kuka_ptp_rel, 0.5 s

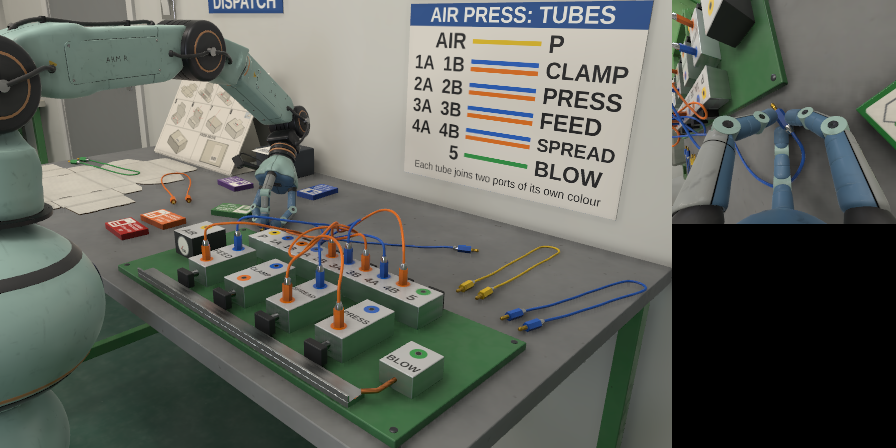R joints -3 75 45 -14 99 -15, 487 -31 2, -67 -27 -69, 64 26 -73, 12, tips 0 -17 147, 12 3 145, -12 3 145. Torso joints 292. Base. Camera -382 -778 406, 78 52 -34, 55 -83 0

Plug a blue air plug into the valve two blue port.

PTP_REL {A1 -0.02, A2 -3.88, A3 3.33, A4 -0.01, A5 0.54, A6 -0.12}
GRIP(0.0)
SET_index({index_x -3.2, index_y -3.4, index_z -0.2})
SET_middle({middle_x 3.5, middle_y -3.7, middle_z -1.9})
